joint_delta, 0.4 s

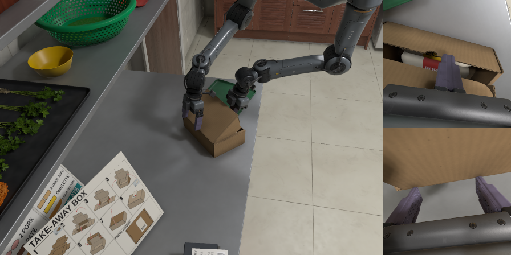R joints 29 -2 -33 46 -21 -61 42, 549 -54 98, 16 2 -99, -13 99 0, 94. L joints -6 -6 -35 81 25 -64 19, 370 -5 96, 22 -9 -97, -14 98 -12, 0. Torso joints 739. Base. Camera 995 1079 1155, -27 -69 -67, -91 41 -5

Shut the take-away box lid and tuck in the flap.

R497500497496501501499500 L511509475478525566510501 B500500500
